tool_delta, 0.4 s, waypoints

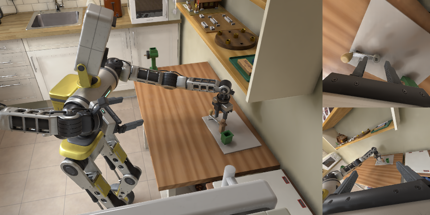R -119 562 700, 71 30 64, 61 20 -77, 110. L 307 984 1148, 0 100 1, 53 1 -85, 49. Base. Camera 1854, -1 62 79, 100 2 0

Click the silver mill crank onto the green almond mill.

R500500500 L500501518500500500500 B500500500
